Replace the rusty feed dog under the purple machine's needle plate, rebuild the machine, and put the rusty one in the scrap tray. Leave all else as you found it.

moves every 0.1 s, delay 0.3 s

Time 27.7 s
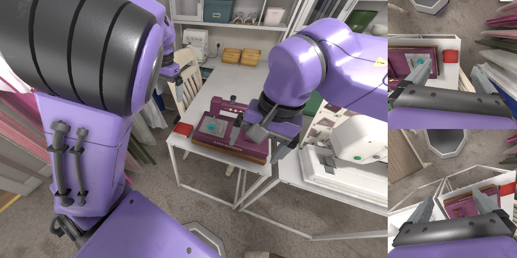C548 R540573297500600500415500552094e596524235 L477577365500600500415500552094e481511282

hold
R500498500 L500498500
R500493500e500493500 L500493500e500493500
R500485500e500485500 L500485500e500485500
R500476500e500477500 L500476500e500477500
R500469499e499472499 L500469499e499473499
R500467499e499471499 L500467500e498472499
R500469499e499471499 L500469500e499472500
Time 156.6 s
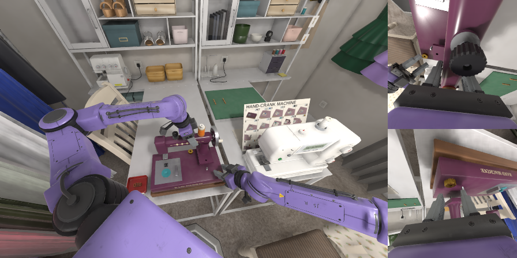C548 R531648319457569558420500440040e616572243 L502623343534594505485500599046e402573319

hold
hold
hold
hold
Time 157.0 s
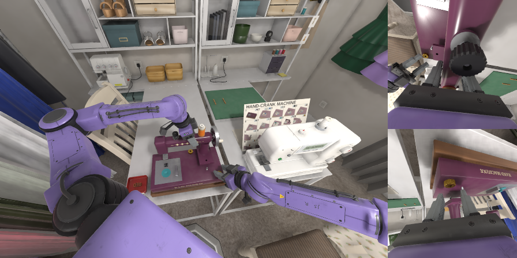C548 R531648318456569558420500440040e616572242 L503622343534594505485500599046e403573319

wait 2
L499493497
L500493490
L501494483
L502494477
L502494477
L501494483
hold
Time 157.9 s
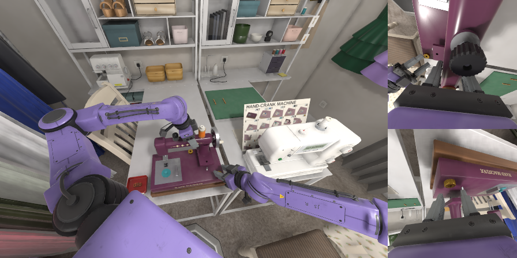C548 R532648318457569558420500440040e616572242 L503623340534594505484500599046e402573319

L499497496
L499500498
L499503498
L499503497
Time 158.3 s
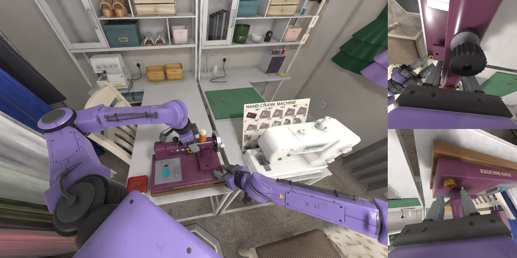C548 R531648318456569558420500440040e616572243 L504623336534594505485500599046e402573319

L499500498
hold
hold
hold
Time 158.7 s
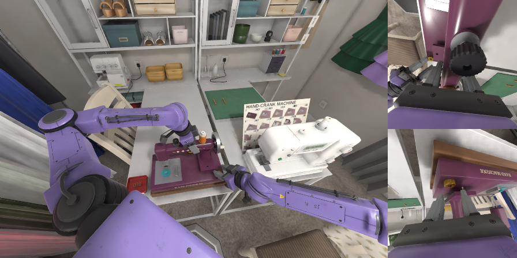C548 R531648318457569558420500440040e616572243 L504626336534594505485500599046e402574319

hold
L499497497
L499502498
L499506498
L499506498
L499501498
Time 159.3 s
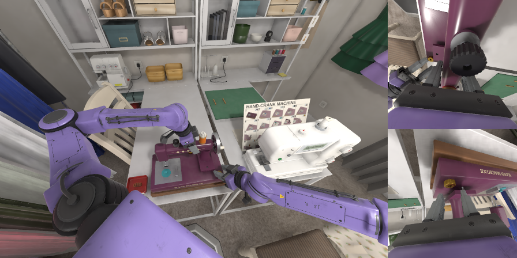C548 R531648318457569558420500440040e616572243 L504626336534594505485500599046e402574319

L500503498501500501517
hold
hold
hold
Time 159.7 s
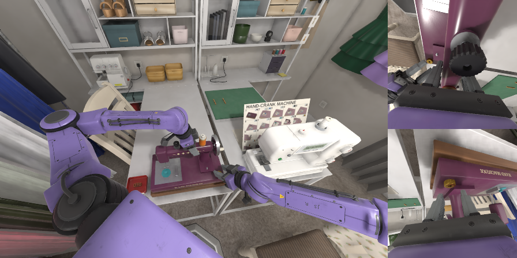C548 R531648318457569558420500440040e616572242 L504630336534594505485500599046e402574319

L500500500
L499490500
L499477499499499500500
L497462500499497500500
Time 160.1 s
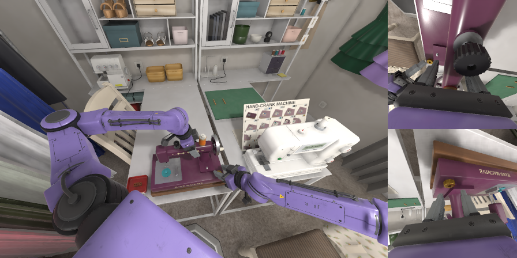C548 R531648319457569558420500440040e616572244 L504630336534594506485499599063e402575320

L493452501498494500500
L486451505495487501500
L480457509491478503497
L479476513486470507500
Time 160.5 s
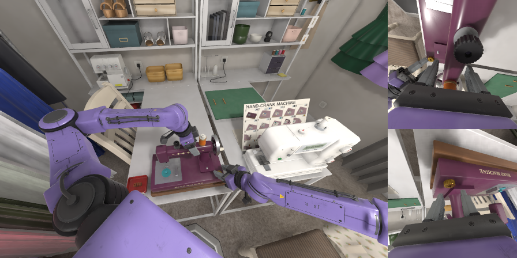C548 R532648319457569558420500440040e616572243 L503625336534594506484500599063e402573320

L482494516482465511496
L486509518480463514500e516499516
L488516519479462515500e519500517
L489518518480462515500
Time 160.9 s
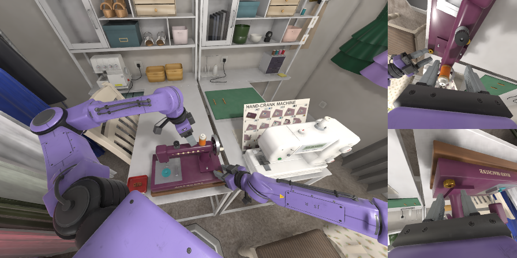C548 R532648319456569558420500440040e617572243 L498610338530595505464507593060e401571318

R500500500 L489517517480462515496
L490517516480463515500
L492517515479463514497
L494520514479463513500
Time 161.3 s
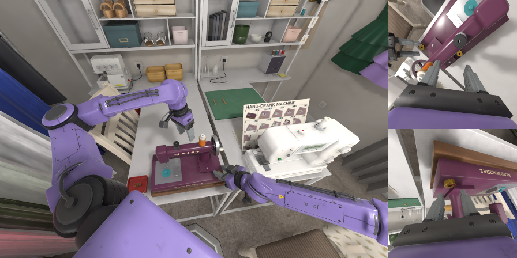C548 R531649319457569558420500440040e616573243 L494615344516598491427517566058e406571323

L496522512479462512497
L499526509478462510500
L502530505478462508497
L508537500477462504500e503515503
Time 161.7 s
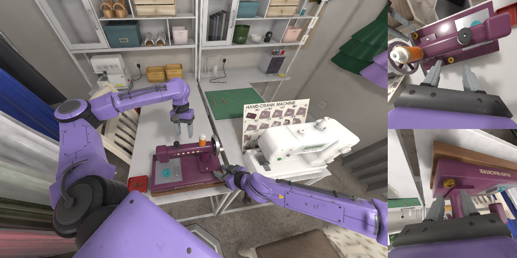C548 R532649319457569558420500440040e616573243 L491621349507596473404514526051e412570327

L513544495478462500496
L517548491479463496500
L518547490482467494500
L515537491486474494500
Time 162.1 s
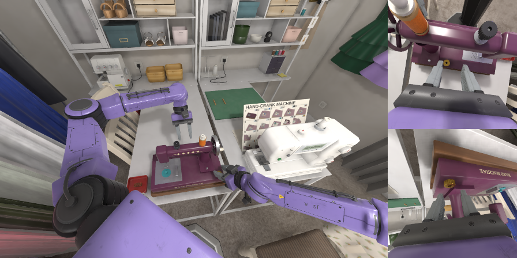C548 R532649319457569558420500440040e616573243 L491630351514587453402505480045e415572330

L511526494491482495500
L506514496496490497500
hold
hold
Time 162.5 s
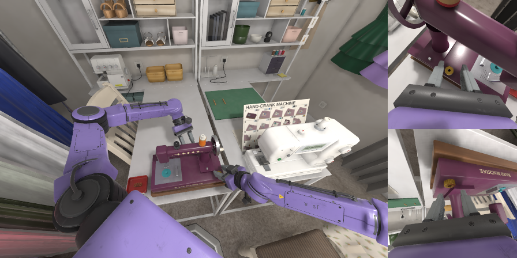C548 R532649319457569558420500440040e617573243 L497646348537574444417500444041e415578329

hold
hold
hold
hold
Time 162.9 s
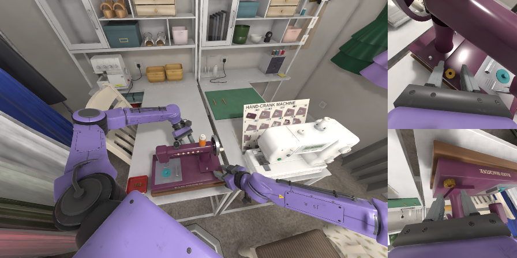C548 R532649319457569558420500440040e616573243 L498649348544571445422499437041e413580328

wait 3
L500500501
L500501501
L500501501
hold
hold
R501506500 L500507501499500499500
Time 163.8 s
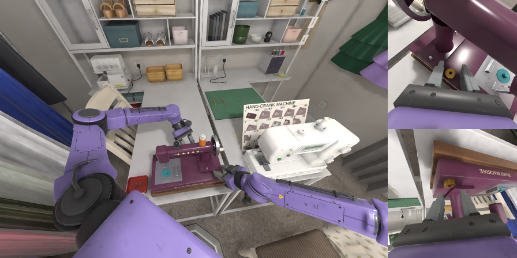C548 R532649319457569558420500440040e616573243 L498649348544571445422500437041e413580328

R501513501501500501500 L500513501
R501518501 L499518501
R501518501 L500517501500500499500
R501512500500500500500 L500512500
L500506500
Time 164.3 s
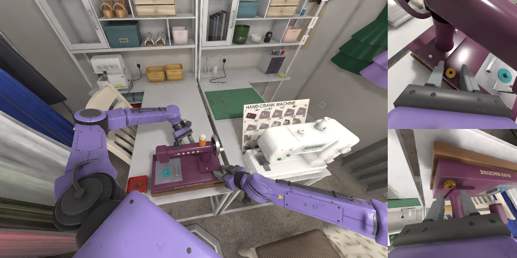C548 R532651319456568558420500440040e617574244 L498651348544571445422500437041e414580329

hold
hold
R500500500500500500460 L500500500500500500460
hold
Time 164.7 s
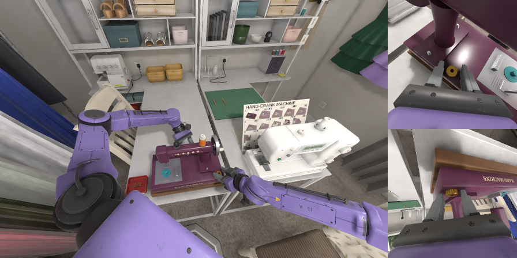C548 R532655319456568559420500440040e616578243 L498656348545570444422500437041e415582329

hold
hold
hold
hold
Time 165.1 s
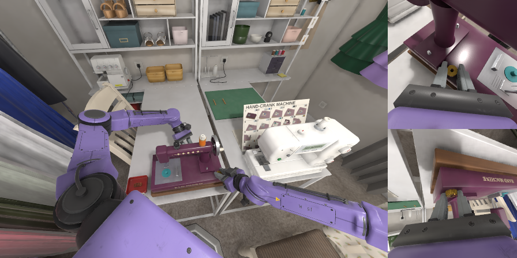C548 R532655319456568559420500440025e616578243 L498656348545570445422500437026e415582329

hold
hold
R500500502
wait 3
R498494501 L502494500500498500500
R495489502500499500500e497493504 L506488502500495500500
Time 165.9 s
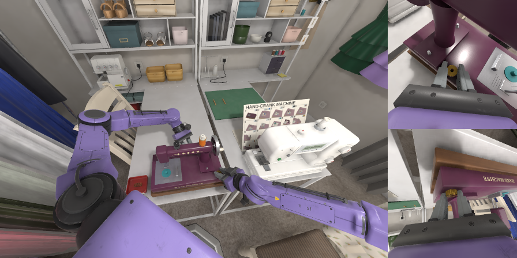C548 R532655319456568559420500440025e616578244 L498656348545570445422500437025e416582329

R485484505500497500500e493488510 L517484505500487500500e493497496
R475483508500494500500e486486518 L528483508500479500500e493497496
R467484511500493500500 L537484510500473500500e495499497
R466485512500492500500 L539485510500472499500
R471492511 L533492507500478499500
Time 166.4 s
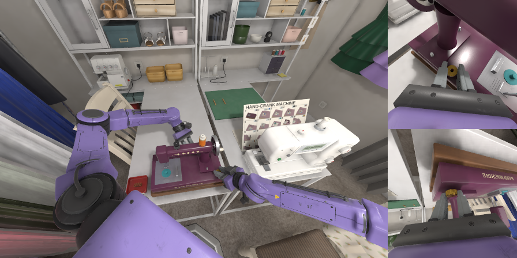C548 R530653320455568558420500439025e615576245 L500653349547570447425500434025e414581329

R480498510500496500500 L524499502500485499500
R488502506 L514502500
L507502499
hold
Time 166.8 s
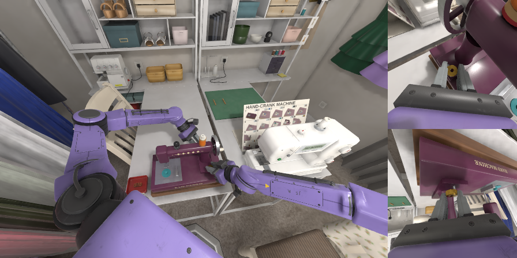C548 R520648324451568554426500433025e609571253 L512648352561570463447500415025e414580328

hold
hold
hold
hold
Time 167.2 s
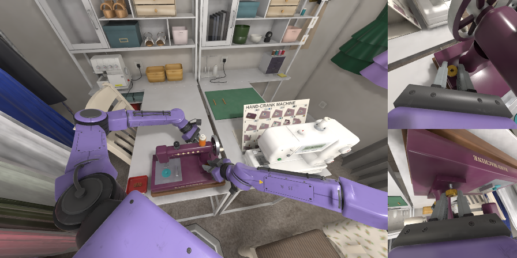C548 R517649325450568553427500432025e606571255 L515649352563570467453500412025e414580329

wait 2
R501501500 L500500499500500501500
R501502499 L499501499500500502500
R501503499 L500502499
R501503499 L500502499
R500504500 L500503500
R500505500 L500504500
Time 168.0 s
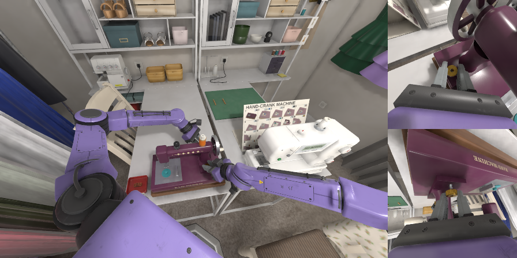C548 R517649325450568554427500432025e606572255 L515649352563570466453500412025e414580329

R500505500 L500505500
R500505500500503499500 L500505500501503500500
R500504500500515499500 L499503499501515500500
R501502501499531499500 L499501499500531500500
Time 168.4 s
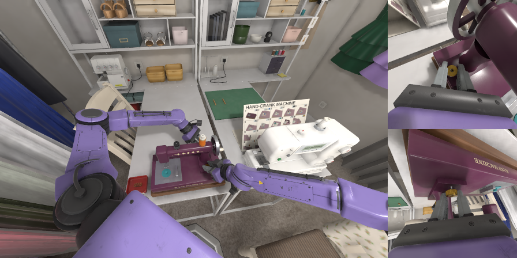C548 R517650325450568554427500432025e606573255 L515650352562571466453499412025e415580329

R502502500499546500500e484539511 L499500498499546500500
R502503499499557501500 L498500499499556500500
R501503498500564501500 L498499499500563500500e579510519
R500504496500567500500 L497500499501566499500
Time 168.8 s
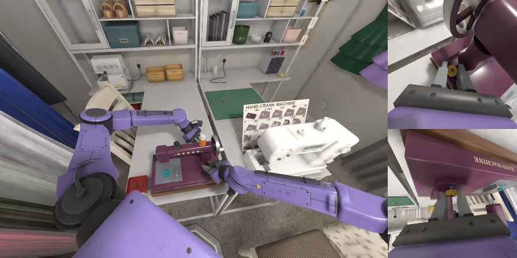C548 R517650326458568560419501442025e607578255 L515651352557571459442500419025e419581331

R501505496500568500500e417501541 L497500499501566498500
R503505495500566499500e416501532 L497501500500564498500
R503505497500560500500e424506521 L497501500500558498500
R504502499500552500500 L497501500501551499500
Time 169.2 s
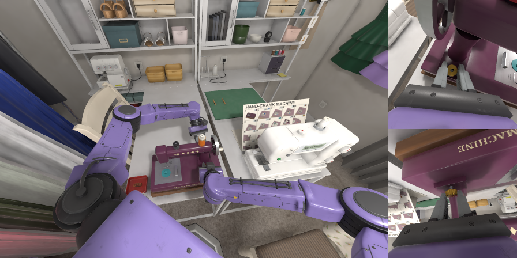C548 R518650326503568573400500505025e592584265 L514651351517571432404498474025e443584338

R503502499501534501500 L498501499501534499500
R502502500501518501500 L498501499501519500500
L499501499500506500500
R501502501500502501500
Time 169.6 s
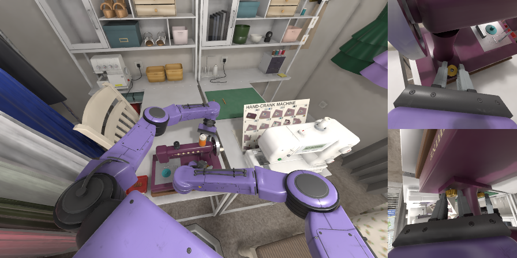C548 R519651325551568553427501568025e567585273 L513651351471570435408500540025e467585337

hold
hold
hold
R499499500500477500512 L501499499500477500512
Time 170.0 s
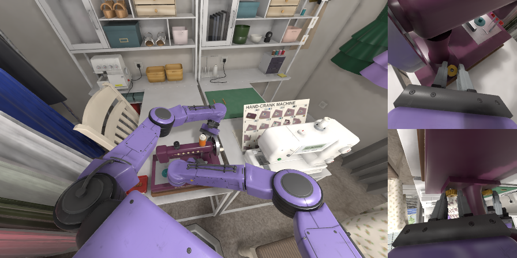C548 R520651325558568545438500579025e562585274 L513651351461571441416500555025e471585336

R497497499500454500520 L502497499500454500520e455498509
R496496500500434500500 L503496500500434500500
R495496499500429500500e591503469 L504496500500427500500e412496505
R496495500500427501500e592506457 L505496500500426500500e403494494
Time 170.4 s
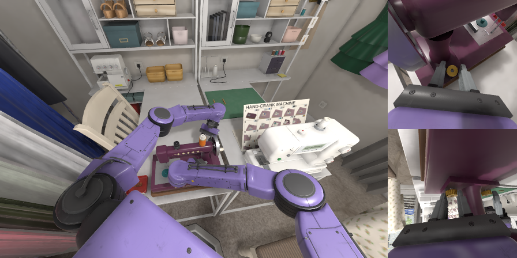C548 R519651325553568550431501572040e563585274 L513651351467571438411500546045e470585336

R496496501500428501500e584503450 L505497501500426499500e402494485
R497500500500429501500e566493454 L504500502500428499500e408493476
R497505498500434501492 L503502503500433499492e421493472
R498505499501451502500 L501502503500450498500
